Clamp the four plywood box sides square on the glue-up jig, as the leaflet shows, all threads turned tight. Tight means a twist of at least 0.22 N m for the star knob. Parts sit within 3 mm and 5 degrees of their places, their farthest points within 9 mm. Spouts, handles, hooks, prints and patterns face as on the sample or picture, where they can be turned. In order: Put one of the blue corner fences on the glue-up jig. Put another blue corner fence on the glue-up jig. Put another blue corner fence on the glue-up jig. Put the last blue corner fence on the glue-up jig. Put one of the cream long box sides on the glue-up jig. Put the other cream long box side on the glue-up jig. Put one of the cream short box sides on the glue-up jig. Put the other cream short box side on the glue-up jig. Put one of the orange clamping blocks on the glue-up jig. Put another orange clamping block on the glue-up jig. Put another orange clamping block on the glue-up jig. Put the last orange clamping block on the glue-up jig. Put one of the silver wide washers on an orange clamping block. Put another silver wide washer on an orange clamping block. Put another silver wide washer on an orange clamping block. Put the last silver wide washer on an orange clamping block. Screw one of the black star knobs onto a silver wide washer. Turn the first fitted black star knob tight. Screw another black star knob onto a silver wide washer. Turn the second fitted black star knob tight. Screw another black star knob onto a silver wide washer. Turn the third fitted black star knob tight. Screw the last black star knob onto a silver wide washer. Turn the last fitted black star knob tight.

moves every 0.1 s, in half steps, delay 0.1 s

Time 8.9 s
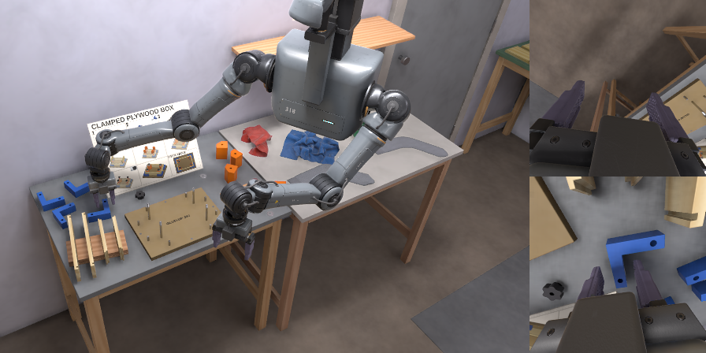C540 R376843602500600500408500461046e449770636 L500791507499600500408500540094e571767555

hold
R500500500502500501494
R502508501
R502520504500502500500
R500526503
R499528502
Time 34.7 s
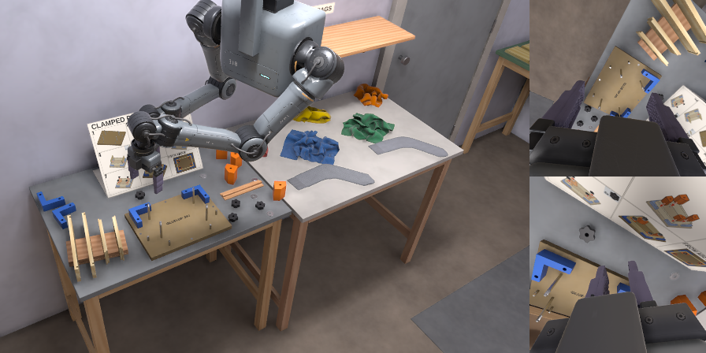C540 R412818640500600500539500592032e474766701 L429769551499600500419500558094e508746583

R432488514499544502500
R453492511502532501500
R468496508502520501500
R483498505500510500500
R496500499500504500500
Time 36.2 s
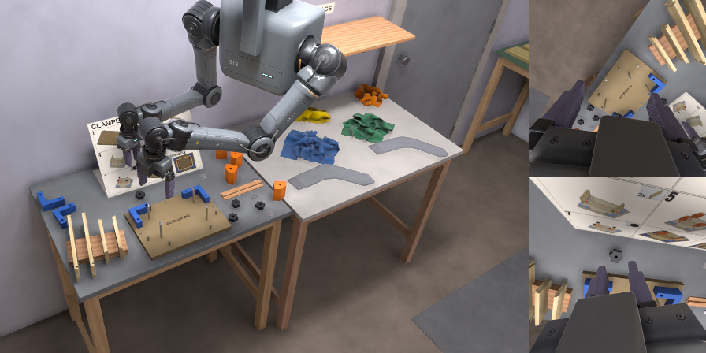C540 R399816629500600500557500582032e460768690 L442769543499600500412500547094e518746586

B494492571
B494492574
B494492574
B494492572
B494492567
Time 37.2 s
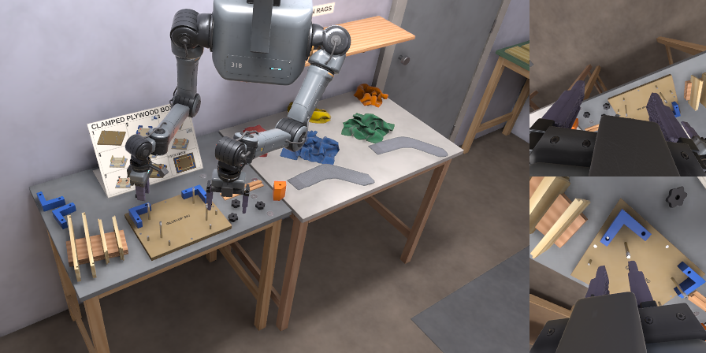C540 R418816585500600500512500599032e445768669 L497769529499600500400499501094e543746601

hold
hold
hold
hold
hold
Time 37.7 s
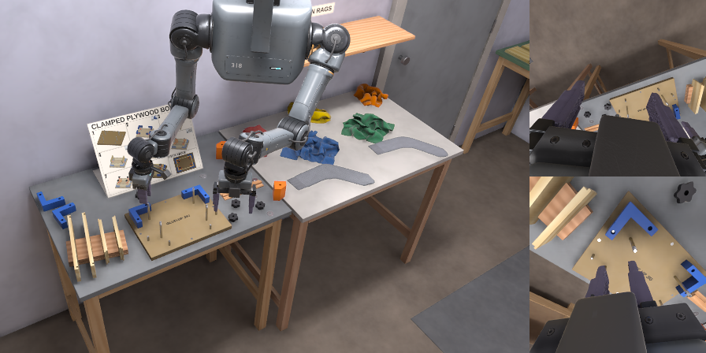C540 R419816584500600500511500599032e445768668 L498769529500600500400500499094e543746602

R485502503500496500514
R465504505500490500500
R436508510500482500500
R413512515500474500500
R402514516500472500500
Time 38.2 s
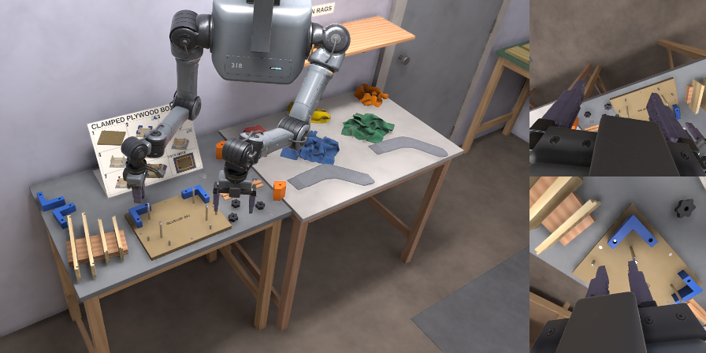C540 R411817585500600500503500600032e447768666 L499769529500600499400500499094e543746602

R399514516500470500500
R398514515500470503500
R398514515500470503500
R397512517500470500500
R397512517500470500500
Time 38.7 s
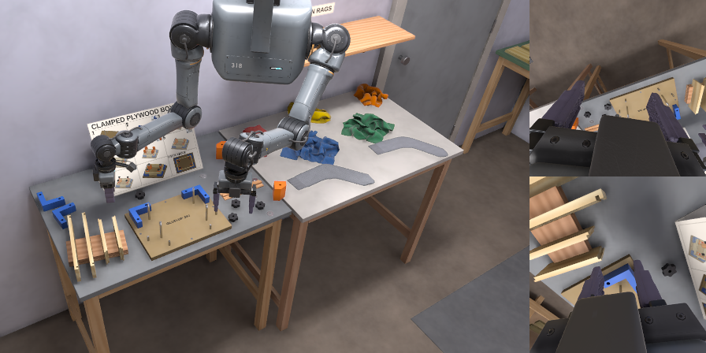C540 R381821590500600500472500596046e445769650 L499769529500600499400500499094e543746602

R397512517500470503500
R399514516500470503500
R399514516499472502500
R402518516500472500500
R411532515502474501500
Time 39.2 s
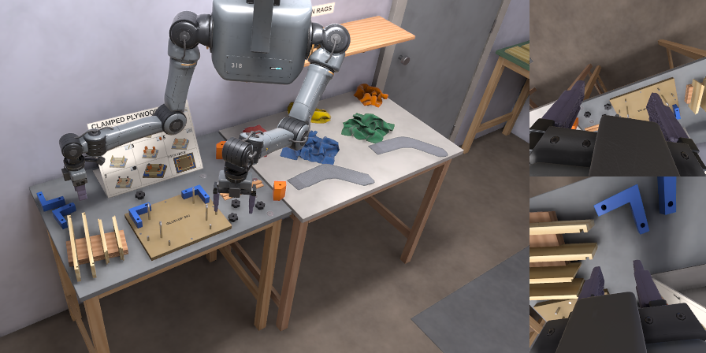C540 R353825594500600500446501584046e429766639 L499769529500600499400500499094e543746602

R423548512500478503500
R450562508499486502500
R473568504500492500500
R490554502
R496534502
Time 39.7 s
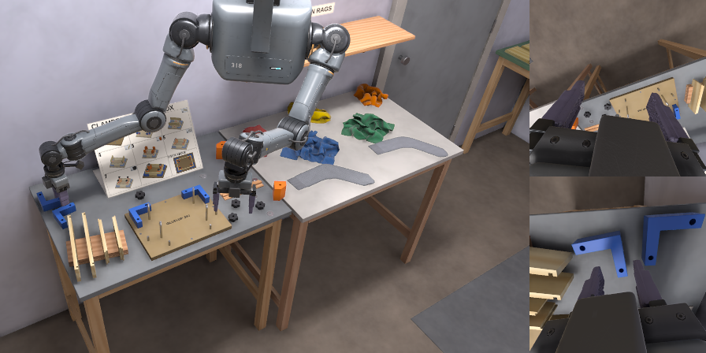C540 R338840597501600500434500575046e415761635 L499769529500600499400500499094e543746602

R500516500
hold
hold
hold
R500510500499500502495
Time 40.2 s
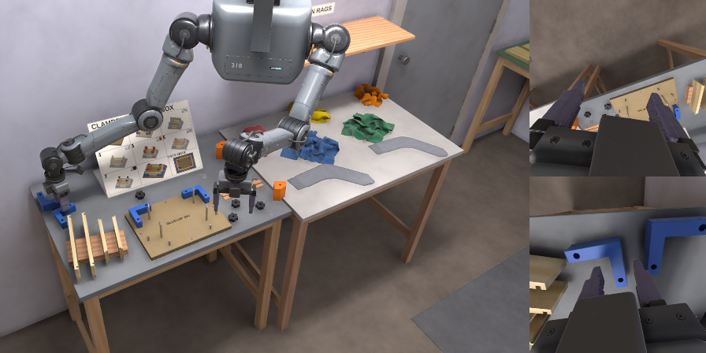C540 R338843597500600500434500575046e415760635 L499769529500600500400500499094e543746602

R500520500
R500528500
R498528499
R500524500
R500518500
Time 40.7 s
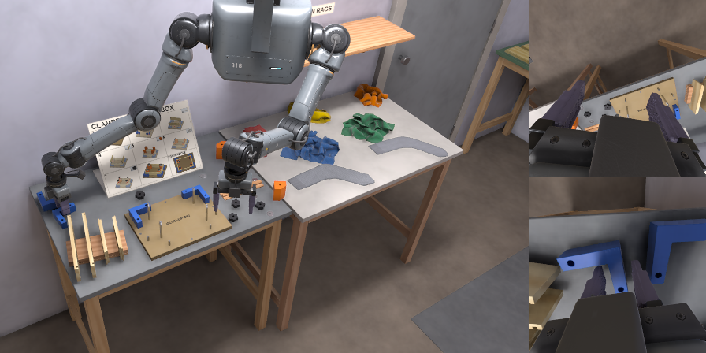C540 R338850597500600500434500575041e413759634 L499769529500600499400500499094e543746602

R500510500
hold
hold
R500500500500500500460
R500500500
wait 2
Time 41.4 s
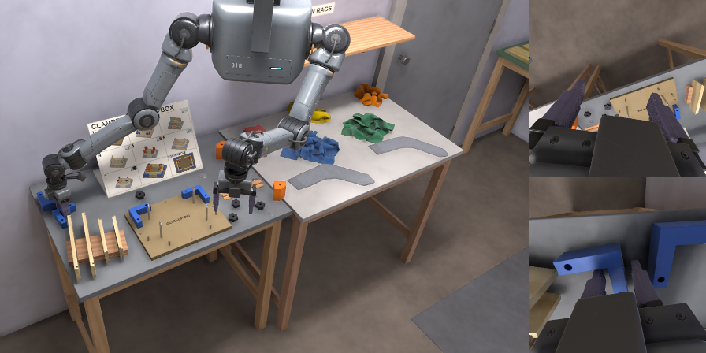C540 R337851597500600500434500575041e412759633 L499769529500600500400500499094e543746602

hold
hold
R500498500
R500482500
R500462500
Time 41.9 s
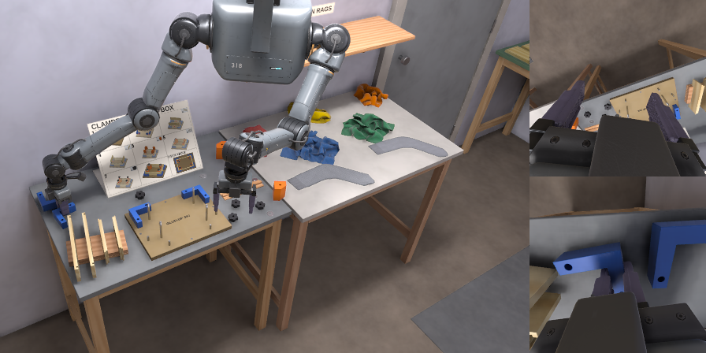C540 R338850597500600500434500575020e413759634 L499769529500600500400500499094e543746602

R499434502
R500412500
R507406495501496498500
R519416492501492498500
R542442483500482500500
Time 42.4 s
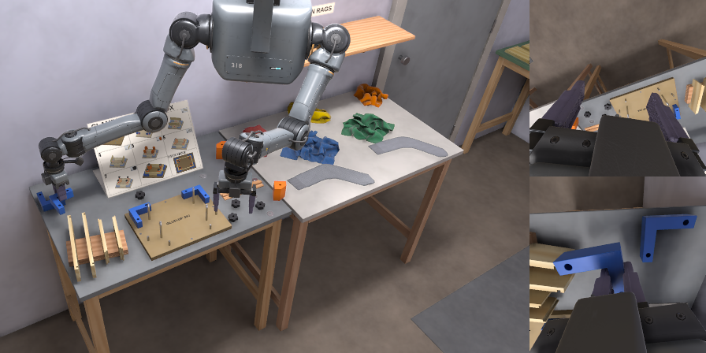C540 R339828596499600500432500573020e420763637 L498769529500600500400500499094e543746602

R564470475500470500500
R582490466501462498500
R591496461501458498500
R595500459500456500500
R595502461498454499500
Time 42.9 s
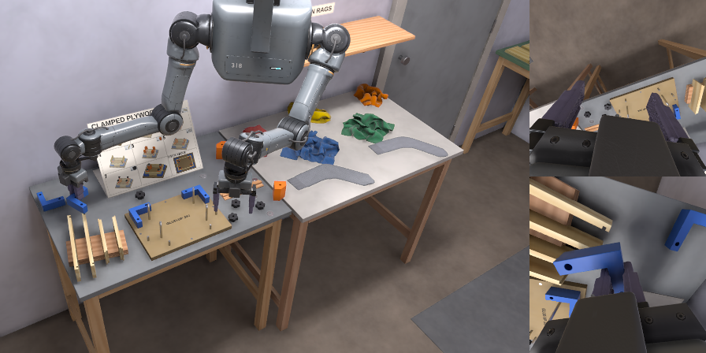C540 R359824588499600500413499548020e432767640 L499769529500600500400500499094e543746602

R595500461498456499500
R594500460500456500500
R595500459500456500500
R594500460501456498500
R597500460500456497500
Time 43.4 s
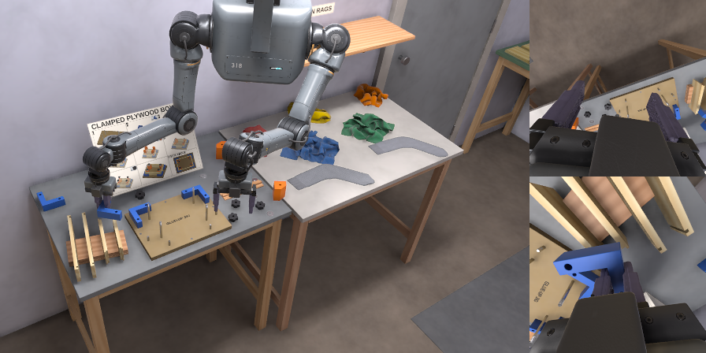C540 R388824576499600500400499503020e446769646 L499769529500600500400500499094e543746602

R594500460498456499500
R595500461500456500500
R594498460500456500500
R591500461498456499500
R586504464498460499500
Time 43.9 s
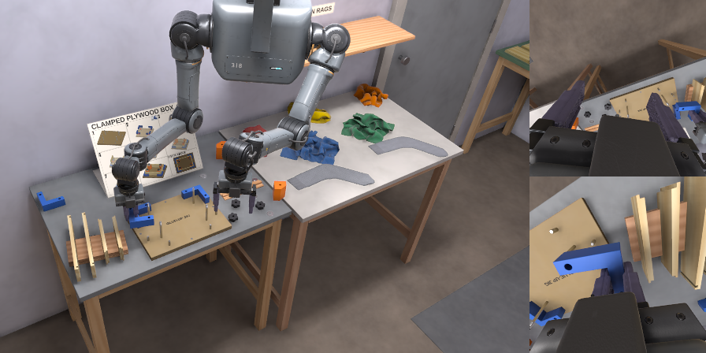C540 R412824566499600500406499465020e449769648 L499769529500600500400500499094e543746602

R569520471501468498500
R550538479501476498500
R528550487498486499500
R511556496
R502546501500500500500
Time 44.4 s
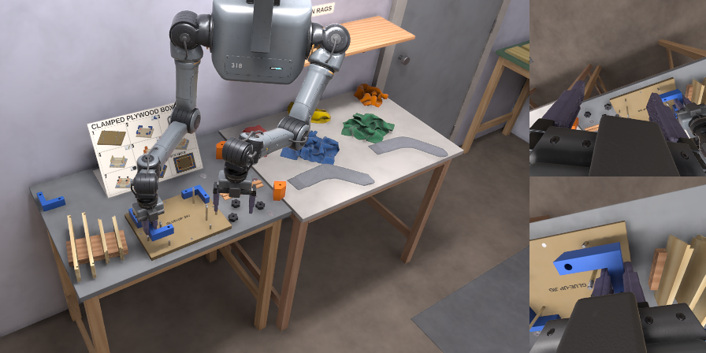C540 R427833560500600500417500444020e448769647 L499769529500600499400500499094e543746602

R500530500
R501514498
hold
hold
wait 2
R497508500
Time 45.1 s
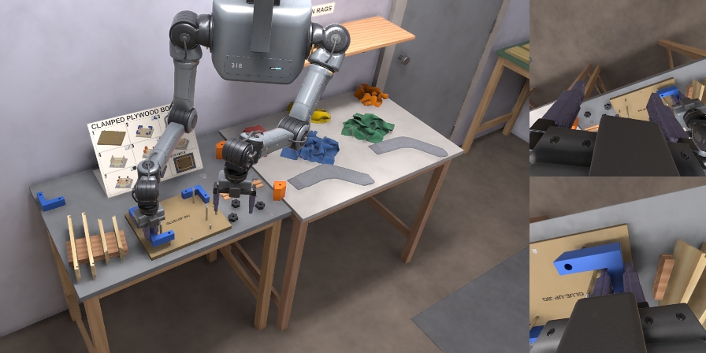C540 R427839560500600500417500445020e445769647 L499769529500600500400500499094e543746602

R496518499
R496526499
R500528500
R499526502
R497518500
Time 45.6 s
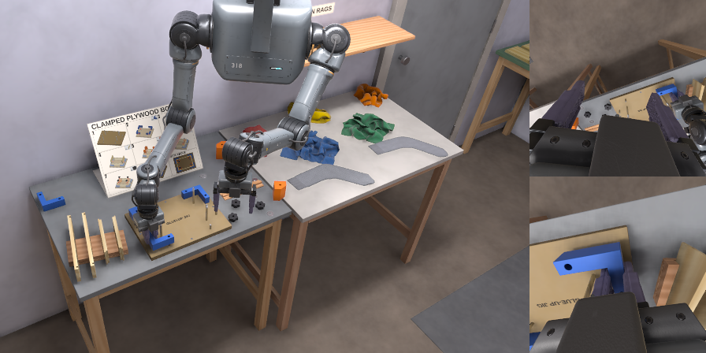C540 R426845560500600500417500445020e443769646 L499769529500600499400500499094e543746602

R499510502
hold
hold
R499502502502500501512
hold
hold
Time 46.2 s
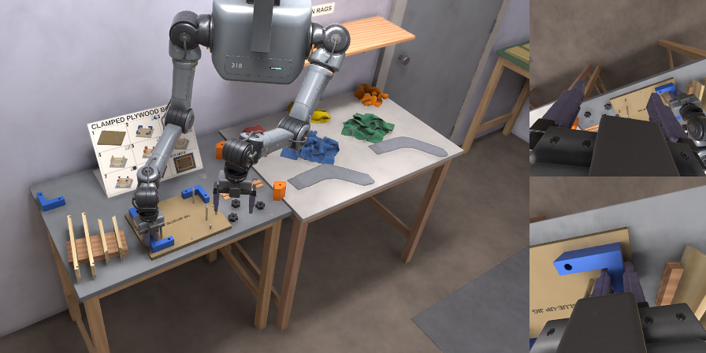C540 R426847560500600500417500445020e442769645 L499769529500600499400500499094e543746602

hold
hold
hold
R501496498
R500482500
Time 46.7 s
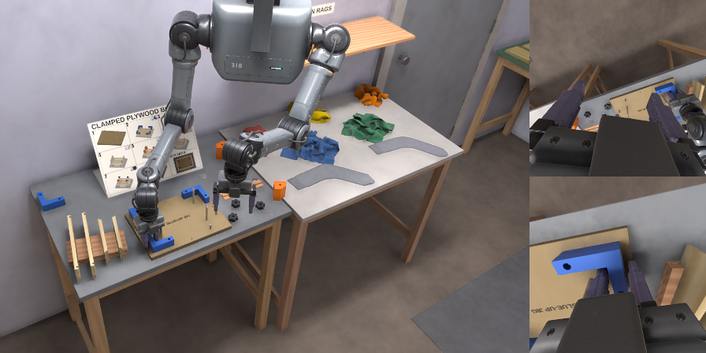C540 R426847560499600500417500445032e442769645 L499769529500600500400500499094e543746602

R499464502
R495438503
R485418509
R468418520
R451426535
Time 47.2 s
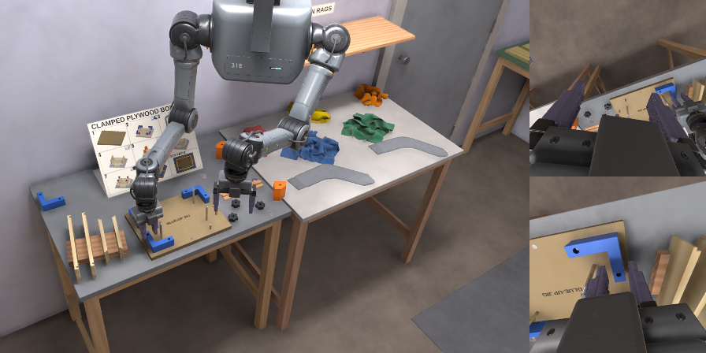C540 R425834561499600500417500445032e447769647 L499769529500600500400500499094e543746602

R435444545
R426462551
R419472553500500500500
R420478554
R427480549
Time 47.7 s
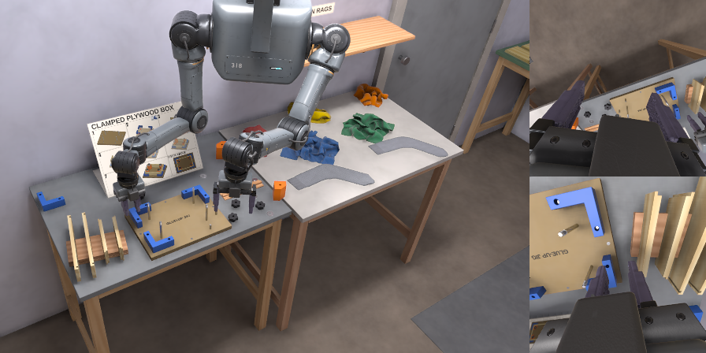C540 R407820573500600500417500445032e454769648 L499769529500600500400500499094e543746602

R438484542
R455488530
R474494520
R488496508
hold
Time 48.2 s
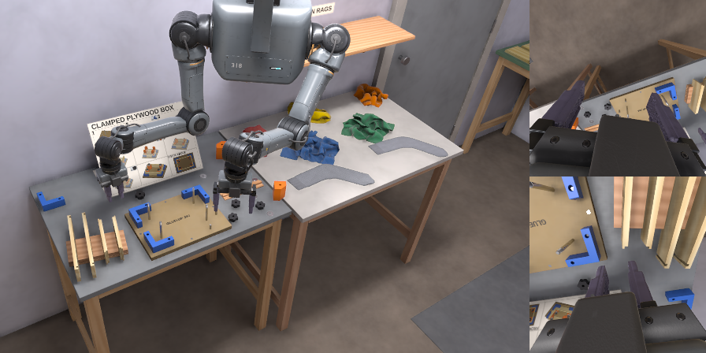C540 R392816583500600500417500445032e455769645 L499769529500600500400500499094e543746602

hold
hold
R500502500 L500502500
R500512500e501510498 L500510500e500510500
R500526500e501526498 L500526500e500526500
R501538498e501538498 L502538501e500538500
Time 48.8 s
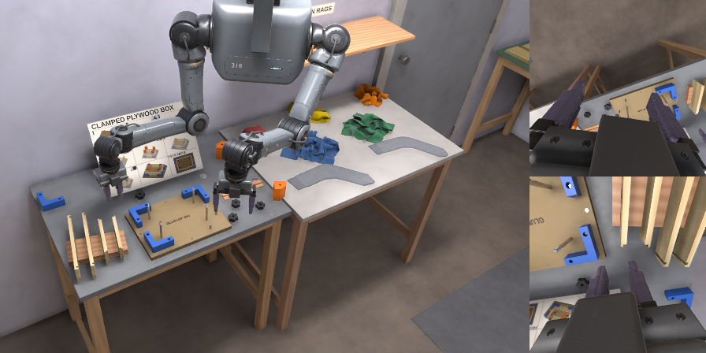C540 R392818584500600500417500445032e455772645 L498771529500600499400500499094e543748602

R500538500e501540498 L500538500e500540500
R500526500e501530498 L500526500e498530499
R500510500e501514498 L500510500
Re500502500
hold
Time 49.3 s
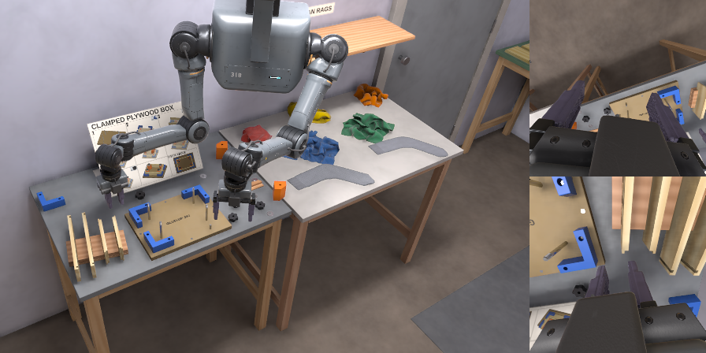C540 R392824584500600500417500445032e455778645 L499778529500600499400500499094e543755602

hold
hold
R493502497500510500514
R483504492500526500500
R472506487500546500500
R461508484500562500500
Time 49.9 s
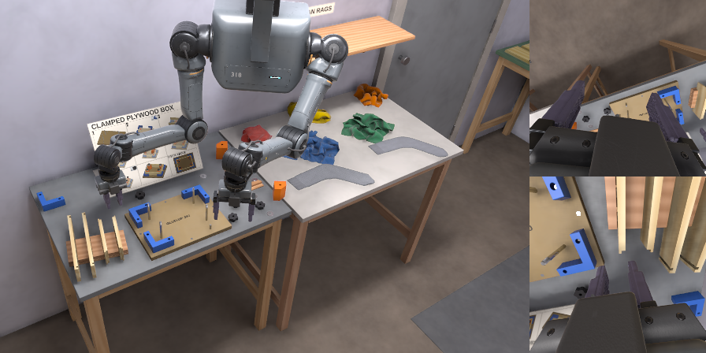C540 R389825582500600500410500457035e451778644 L499778529500600499400500499094e543755602

R455508482500572500500
R453508482500574500500
R454508481500574500500
R453508482500574500500
R454508486499574502500
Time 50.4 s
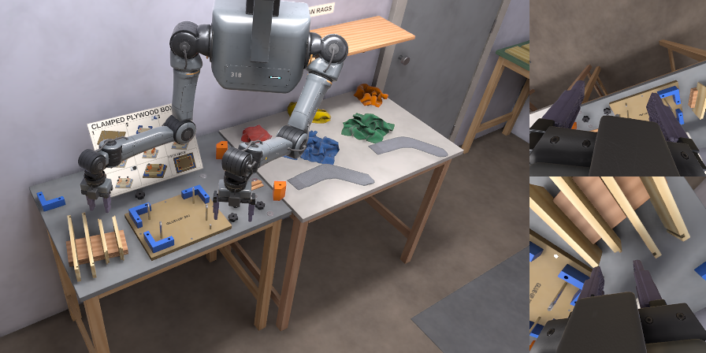C540 R378827578500600500401500517046e442777641 L499778529500600499400500499094e543755602

R458508492499574502500
R460506496500574500500
R459504500500574500500
R461504507500574500500
R464502512500574500500
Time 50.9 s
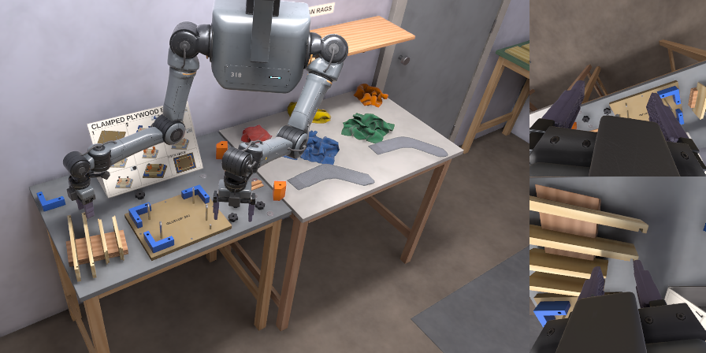C540 R366829576500600500437500577046e433775637 L499778529500600499400500499094e543755602

R466500516500574500500
R466500519500574500500
R467502522500574500500
R467502525500574500500
R469500526502574501500
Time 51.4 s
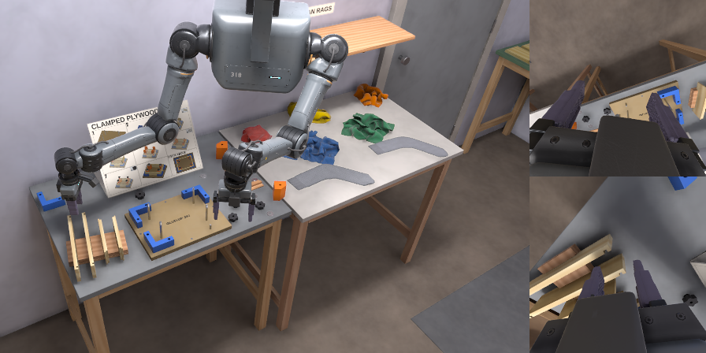C540 R356830581501600500504500600046e428774635 L499778529500600499400500499094e543755602

R469500526502574501500
R467498525500574500500
R468500523500574500500
R467500525500574500500
R467500525500574500500
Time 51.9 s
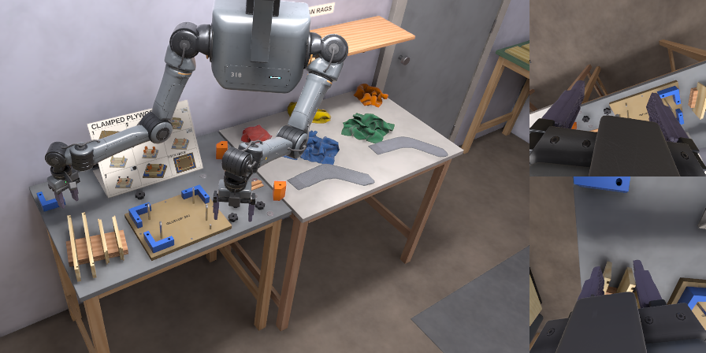C540 R348830587500600500569500573046e422772633 L499778529500600499400500499094e543755602

R467500525502572501500
R468500523502572501500
R467500525500574500500
R467500525500574500500
R467498525500574500500
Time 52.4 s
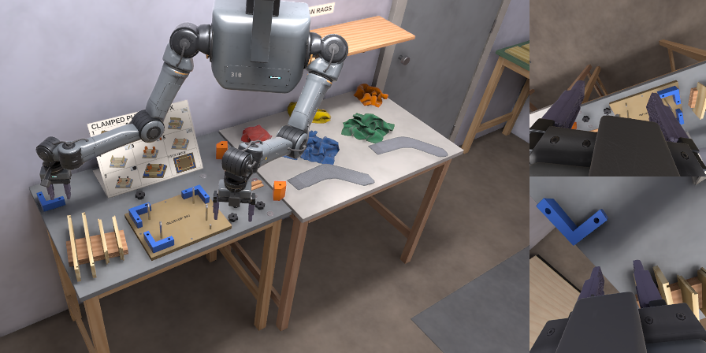C540 R339830594500600500600500510046e415768628 L499778529500600499400500499094e543755602

R468500523501574498500
R467500525501574498500
R467500525502572501500
R471512523502568501500
R474528520500560500500
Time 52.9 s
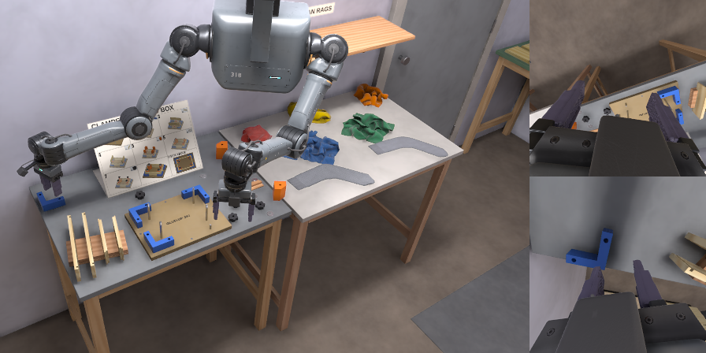C540 R329830602500600500578500437046e405759619 L499778529500600499400500499094e543755602

R480544515500542500500
R488556508502524501500
R497550503502512501500 L500500500
R500534500
R498514499
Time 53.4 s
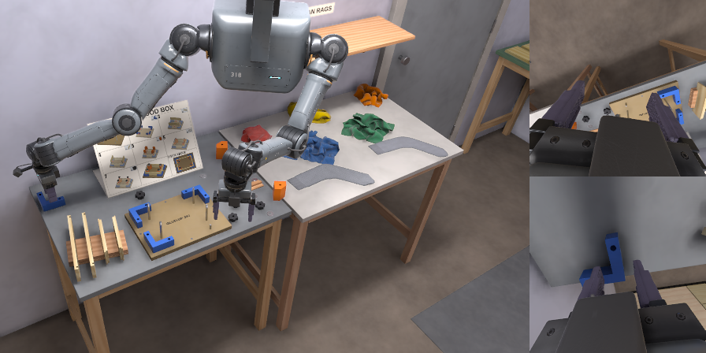C540 R325842605500600500556500417046e401754617 L499778529500600500400500499094e543755602

hold
R500500500
hold
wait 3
R499500502
hold
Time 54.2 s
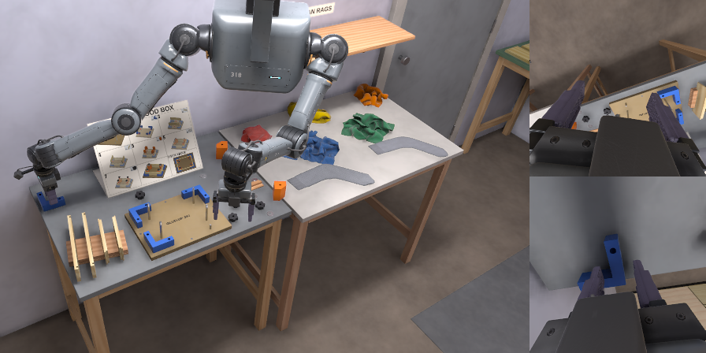C540 R325843605500600500556500417046e401754617 L499778529500600499400500499094e543755602

hold
hold
R502510501500500500495
R502520504
R502526504500502500500
R499528502
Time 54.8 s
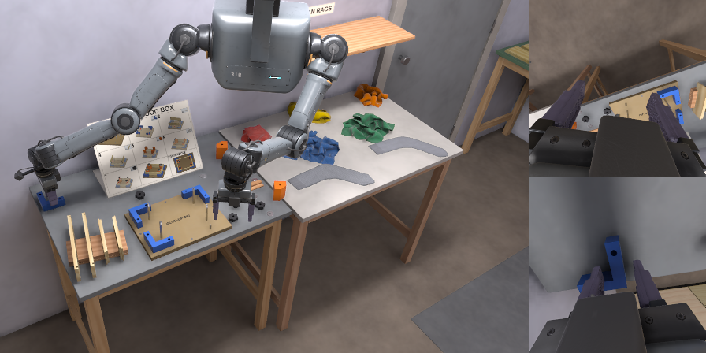C540 R325845605500600500556500417046e400754617 L499778529500600499400500499094e543755602

R500526500
R500520500
hold
hold
hold
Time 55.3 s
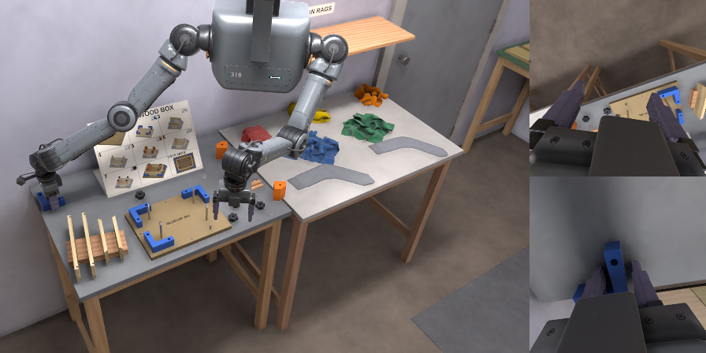C540 R325851605500600500555500417041e398752619 L499778529500600500400500499094e543755602

hold
R503500500
R503500500498500499460
hold
R499500502
hold
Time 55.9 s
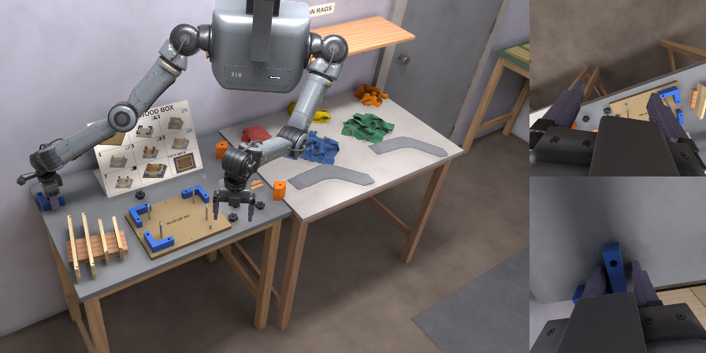C540 R326851605500600500555499417031e398753619 L499778529500600500400500499094e543755602

hold
hold
R500498500
R500482500
R502460501500498500500e526516493
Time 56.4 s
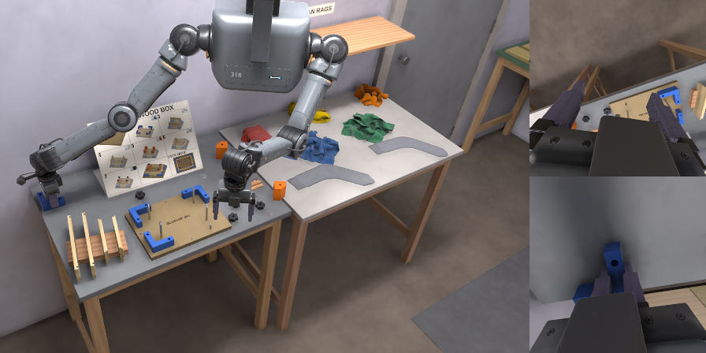C540 R326851606501600500555499417020e398753619 L499778529500600500400500499094e543755602

R512434502502496501500
R527416501502492501500
R551420497500486500500e549546532
R572436497501480498500e550562579
R595466497500474497500e551564616
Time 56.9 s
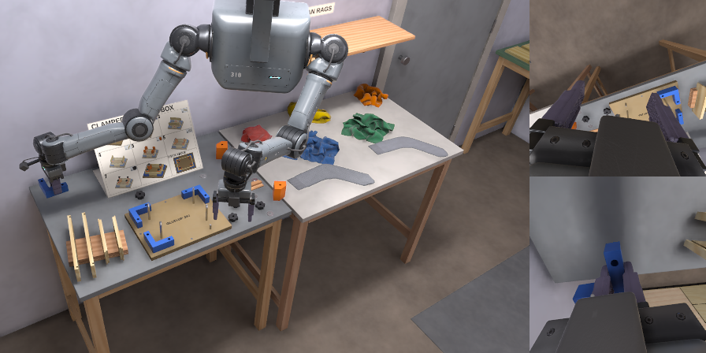C540 R333831605499600500562501422020e409762620 L498778529500600499400500499094e543754602

R606486496500470497500e557556623
R612492495500468497500e563542613
R612492495500468497500e567530595
R609492498500470497500e561520583
R607492499500470500500
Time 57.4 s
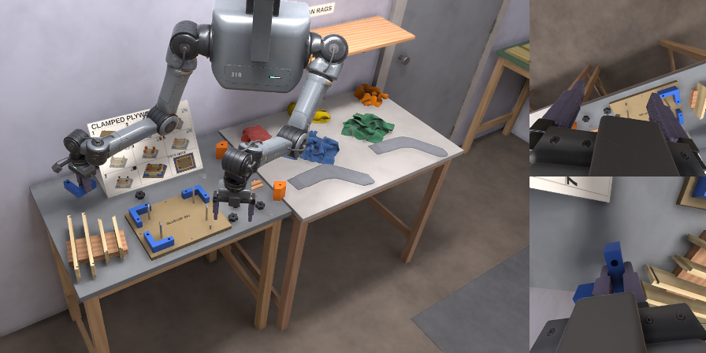C540 R363827604500600500582500443020e425775650 L499778529500600500400500499094e543754602

R605492497500470500500
R606492496501470498500
R605490497501470498500
R605490497500470500500
R605492497500470500500
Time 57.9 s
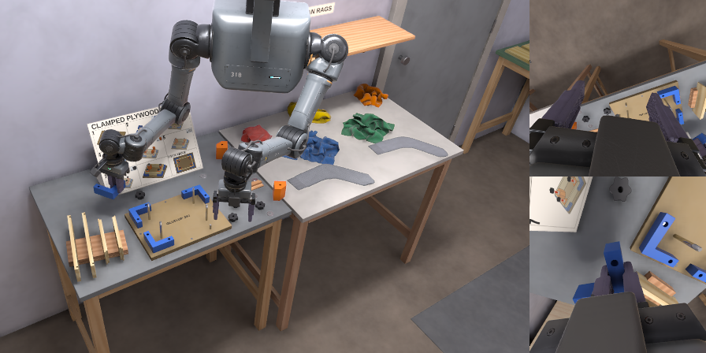C540 R395824603500600500596500471020e436774673 L499778529500600500400500499094e543754602

R605492497500470500500
R605490495500470500500
R605490495500470497500
R605490495500470497500
R605490495500470500500
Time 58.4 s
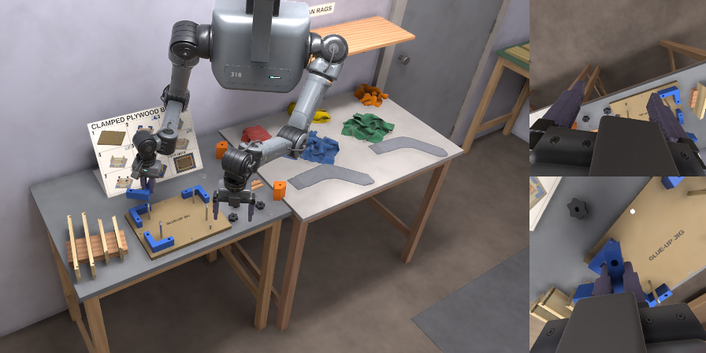C540 R421822602500600500600500496020e434771683 L499778529500600500400500499094e543754602

R605490495500470500500
R605490495500470500500
R606490493498470499500
R605490495498470499500e452502448
R606492493500470500500
